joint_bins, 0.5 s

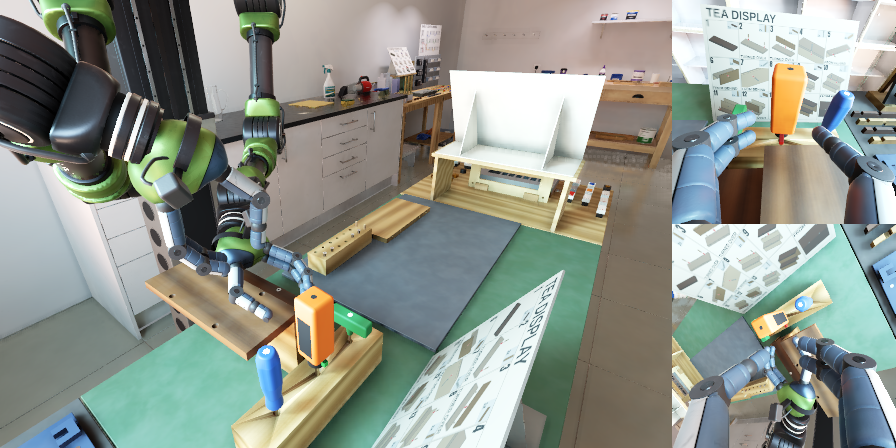R joints 27 31 94 64 -104 121, 628 -336 324, 19 30 -93, -45 -82 -36, 31, tips 0 -24 146, 12 23 147, -12 24 147. L joints -49 19 72 -5 -18 111, 606 -251 185, 92 -9 -39, -9 -100 0, 61, tips 0 40 146, 12 -39 146, -12 -39 147. Torso joints 727. Base. Camera 932 -538 534, -55 70 -46, 79 61 -1

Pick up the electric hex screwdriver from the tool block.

128 128 128 128 128 128 63 128 128 128 128 128 128 128 128 128 138 150 89 155 141 101 125 128 128 128 128 128 128 128 128 128 128 128 128 128
